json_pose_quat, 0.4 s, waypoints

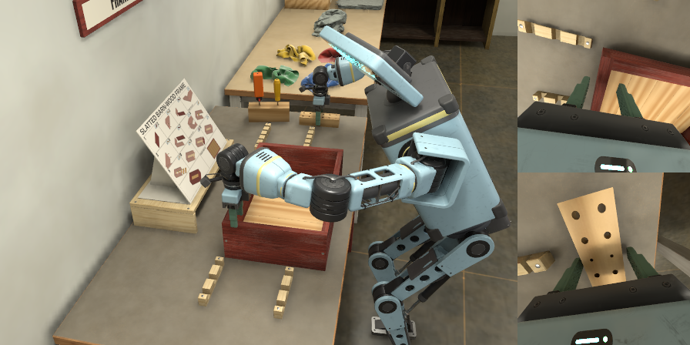R 358 -625 27, 0 -1 -100, -13 -99 1, 80. L 609 291 160, 1 -1 -100, -14 -99 1, 50. Base. Camera 390 1494 1117, 10 -83 -55, -99 -10 -3
{"right": {"position": [0.358, -0.625, 0.027], "rotation": [0.003, 0.998, -0.063, 0.000], "gripper": 0.080}, "left": {"position": [0.609, 0.291, 0.160], "rotation": [0.003, 0.998, -0.070, 0.004], "gripper": 0.050}, "base": [0.000, 0.000, 0.000]}

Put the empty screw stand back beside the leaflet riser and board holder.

{"right": {"position": [0.358, -0.625, 0.025], "rotation": [0.001, 0.998, -0.063, 0.000]}}
